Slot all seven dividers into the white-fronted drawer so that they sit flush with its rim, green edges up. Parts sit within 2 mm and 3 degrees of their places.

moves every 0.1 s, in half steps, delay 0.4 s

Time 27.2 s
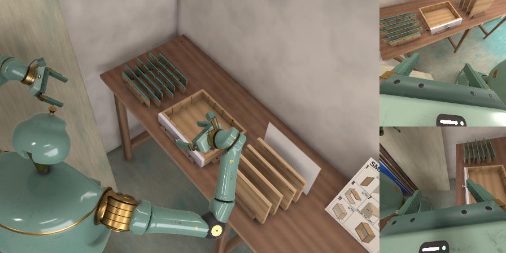C553 R509806476435555553563501577110e530823394 L388807521574567507503508400110e294810489

hold
R498498499
R498494499e502488492
R499490497e506476485
R501486498e504472484 Le497494494
R501484498e502470488 Le496490491
R501480498e502468488 Le494488490
R498478499e502466488 Le495488488
R498472499e502460488 Le495484488
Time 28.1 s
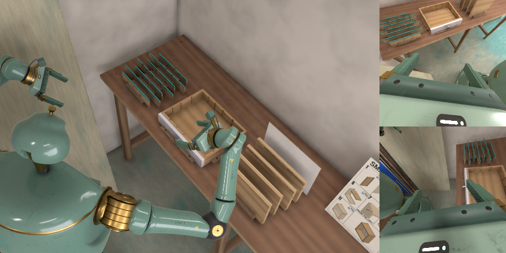C553 R509804475435555552563501577110e531819391 L388807521574567507503508400110e293809488

R501470498e501458489 Le494482485
R501468498e500458491 Le494480485
R500464500e500454491 Le495478484
R498462499e498452492 Le495476484
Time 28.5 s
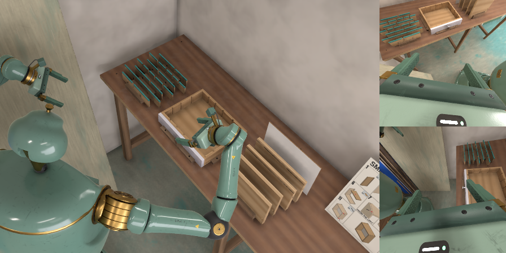C553 R509799475435555552563501578110e532811389 L388807521574567507503508400110e292806486

R498460499e498452492 Le495474484
R500460500e499450493 Le495474484
R501458498e498450495 Le497474485
R501456498e498450495 L500498500e497472485
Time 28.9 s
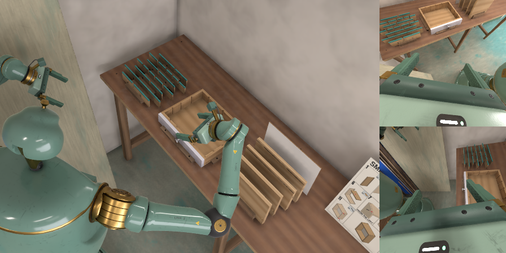C553 R509791475435555552563501578110e531800387 L388807521574567507503508400110e291801482

R500456500e498450495 Le497474485
R500456500e499450497 Le499474486
R500454500e499452497 Le499472486
R500456500e499452497 L500498500e498472487
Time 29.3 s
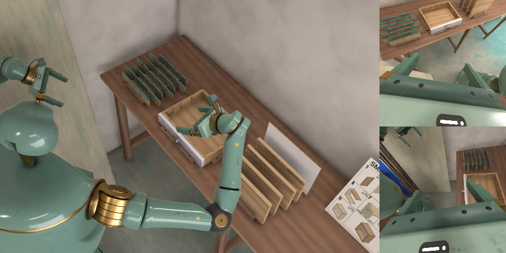C553 R509782475435555552563501578110e531789386 L388807521574567507503508400110e291795479

R498456499e499454497 Le500474488
R500456500e499456497 Le500476488
R500460500e499456497 Le500476488
R501460498e499458497 L500498500e501476489
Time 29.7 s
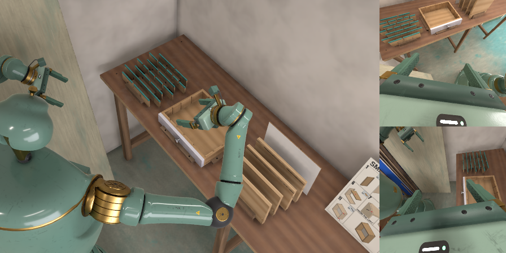C553 R509772475435555552563501578110e531778385 L388807521574567508503508400110e290789476

R500462500e497458496 Le501476489
R500466500e498458495 Le501474489
R500468500e498460495 L498498499e501474489
R498470499e498464495 Le503476490
